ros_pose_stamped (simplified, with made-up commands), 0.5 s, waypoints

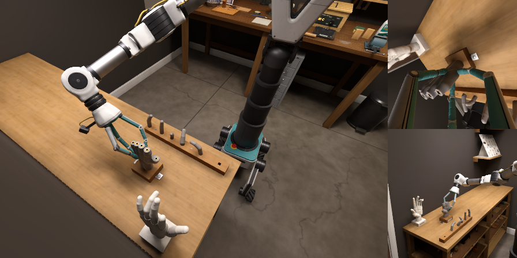R 624 -341 96, 7 61 -79, -90 -30 -32, 28, tips 0 -20 198, 16 11 198, -19 11 199. Base. Camera 871 -26 653, -60 -25 -76, -43 90 3
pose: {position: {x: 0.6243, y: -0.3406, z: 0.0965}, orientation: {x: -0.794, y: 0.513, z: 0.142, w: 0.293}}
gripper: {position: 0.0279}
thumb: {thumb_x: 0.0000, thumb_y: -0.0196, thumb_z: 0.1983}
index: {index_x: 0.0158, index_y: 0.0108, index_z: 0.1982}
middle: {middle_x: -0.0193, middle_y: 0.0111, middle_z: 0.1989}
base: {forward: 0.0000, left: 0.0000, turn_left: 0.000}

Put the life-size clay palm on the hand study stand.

pose: {position: {x: 0.6234, y: -0.3404, z: 0.0933}, orientation: {x: -0.795, y: 0.513, z: 0.143, w: 0.292}}
gripper: {position: 0.0133}
thumb: {thumb_x: -0.0010, thumb_y: -0.0037, thumb_z: 0.1933}
index: {index_x: -0.0069, index_y: 0.0036, index_z: 0.1904}
middle: {middle_x: 0.0121, middle_y: -0.0066, middle_z: 0.1843}
base: {forward: 0.0000, left: -0.0002, turn_left: 0.000}
